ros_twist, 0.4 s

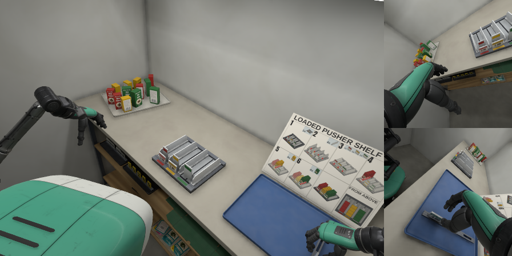R 489 -469 90, 0 1 -100, 32 95 1, 24, tips 15 27 124, 23 67 125, 7 67 125, -10 40 66, -21 39 60. L 481 377 228, 0 0 -100, -100 0 0, 96, tips 15 12 123, 21 -106 124, 4 -106 125, -13 -107 122, -28 -104 102. Base. Camera 26 -213 772, 74 30 -60, 42 -91 6

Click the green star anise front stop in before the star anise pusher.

right_twist: {linear: {x: -0.017, y: -0.006, z: -0.058}, angular: {x: 0.00, y: 0.00, z: 0.02}}
right_gripper: {position: 0.024}
right_thumb: {thumb_x: 0.000, thumb_y: 0.000, thumb_z: 0.000}
right_index: {index_x: 0.000, index_y: 0.000, index_z: 0.000}
right_middle: {middle_x: 0.000, middle_y: 0.000, middle_z: 0.000}
right_ring: {ring_x: 0.000, ring_y: 0.000, ring_z: 0.000}
right_little: {little_x: 0.000, little_y: 0.000, little_z: 0.000}
left_twist: {linear: {x: 0.000, y: 0.000, z: 0.000}, angular: {x: 0.00, y: 0.00, z: 0.00}}
left_gripper: {position: 0.096}
left_thumb: {thumb_x: 0.000, thumb_y: 0.000, thumb_z: 0.000}
left_index: {index_x: 0.000, index_y: 0.000, index_z: 0.000}
left_middle: {middle_x: 0.000, middle_y: 0.000, middle_z: 0.000}
left_ring: {ring_x: 0.000, ring_y: 0.000, ring_z: 0.000}
left_little: {little_x: 0.000, little_y: 0.000, little_z: 0.000}
cmd_vel: {linear: {x: 0.000, y: 0.000}, angular: {z: 0.000}}
